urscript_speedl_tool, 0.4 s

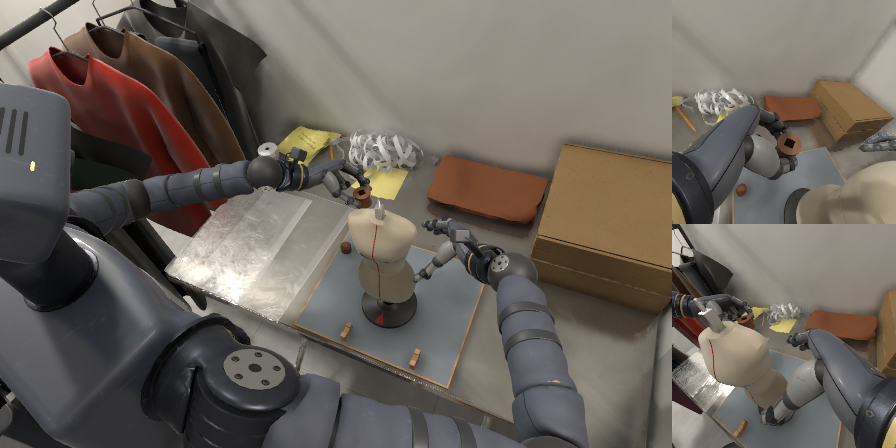R 69 747 541, -72 66 22, 28 -1 96, 96, tips 15 -18 119, 21 111 122, 4 113 122, -13 113 118, -28 111 98. L -49 746 708, 69 64 -35, -45 -1 -89, 31, tips 15 -22 124, 23 -68 125, 6 -68 125, -10 -42 56, -22 -41 51. Base. Camera 1005, -11 76 64, 99 14 0

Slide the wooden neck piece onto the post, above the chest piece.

speedl(in_tool([0.000, 0.000, 0.000, 0.00, 0.00, 0.00]), a=5) # right
rq_move(0) # right
set_thumb([0.000, 0.000, 0.000]) # right
set_index([0.000, 0.000, 0.000]) # right
set_middle([0.000, 0.000, 0.000]) # right
set_ring([0.000, 0.000, 0.000]) # right
set_little([0.000, 0.000, 0.000]) # right
speedl(in_tool([0.197, 0.062, -0.075, -0.54, 0.00, 0.44]), a=5) # left
rq_move(211) # left
set_thumb([0.000, 0.000, 0.000]) # left
set_index([0.000, 0.000, 0.000]) # left
set_middle([0.000, 0.000, 0.000]) # left
set_ring([0.000, 0.000, 0.000]) # left
set_little([0.000, 0.000, 0.000]) # left
set_base([0.000, 0.000, 0.000])
